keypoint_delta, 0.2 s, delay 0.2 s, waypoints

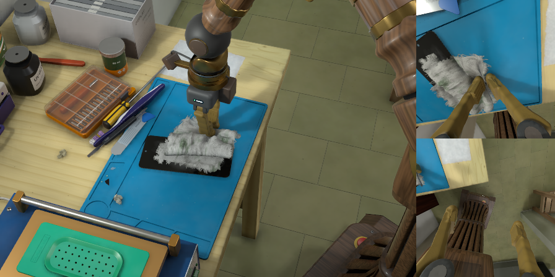R 189 627 844, 0 100 0, 70 0 72, 100. L -23 817 669, -2 100 -5, 38 6 92, 4. Camera 1584, -2 79 62, 100 3 0

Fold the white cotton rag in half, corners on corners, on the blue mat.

R500500500 L502498510501500505498500497
